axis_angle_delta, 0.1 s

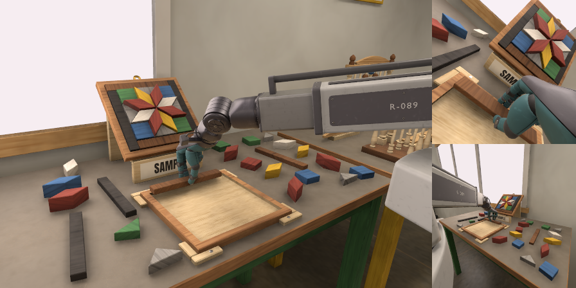R 534 454 886, -1 1 -100, 98 20 0, 22, tips 16 27 122, 24 64 123, 7 64 122, -8 29 64, -17 31 56. Base. Camera -238 728 1281, 85 -39 -34, -40 -91 5

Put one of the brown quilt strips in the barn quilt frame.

position: 0.0 0.0 -0.5; rotation: 0.20 0.45 0.87 0.5; gripper: 0.8; thumb: 0.2 1.6 -0.5; index: -0.1 -0.9 -0.2; middle: 0.0 -0.7 -0.3; ring: -0.1 0.0 -0.1; little: 0.1 0.0 0.1
base: 0.0 0.0 0.0
